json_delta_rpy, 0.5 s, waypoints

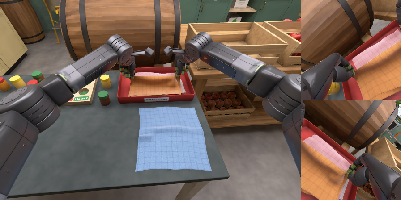R 698 -170 71, -1 3 -100, 100 7 -1, 0, tips 15 39 123, 18 53 125, 4 54 125, -12 48 122, -27 50 110. L 693 51 69, 0 -3 -100, -100 3 0, 0, tips 16 -44 125, 21 -55 127, 2 -48 126, -13 -47 122, -28 -49 109. Base. Head -3 42. Camera 120 -5 512, 68 -4 -73, -5 -100 0

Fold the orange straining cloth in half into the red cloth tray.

{"right": {"position": {"x": 16.2, "y": -1.5, "z": -12.5}, "rotation": {"roll": -0.1, "pitch": -0.2, "yaw": 0.0}, "thumb": {"thumb_x": 4.5, "thumb_y": 28.2, "thumb_z": -14.2}, "index": {"index_x": 1.1, "index_y": -16.6, "index_z": -7.1}, "middle": {"middle_x": 0.1, "middle_y": -8.5, "middle_z": -4.5}, "ring": {"ring_x": 0.0, "ring_y": -0.1, "ring_z": 0.0}, "little": {"little_x": 0.1, "little_y": 0.4, "little_z": 0.0}}, "left": {"position": {"x": 15.1, "y": 0.4, "z": -11.9}, "rotation": {"roll": 0.1, "pitch": -0.1, "yaw": 0.0}, "thumb": {"thumb_x": 3.5, "thumb_y": -32.8, "thumb_z": -17.2}, "index": {"index_x": -1.3, "index_y": 23.6, "index_z": -10.8}, "middle": {"middle_x": 2.5, "middle_y": 7.9, "middle_z": -4.5}, "ring": {"ring_x": 0.0, "ring_y": -0.7, "ring_z": 0.0}, "little": {"little_x": 0.3, "little_y": -0.8, "little_z": 0.4}}, "base": {"forward": 0.0, "left": -0.1, "turn_left": 0.0}}
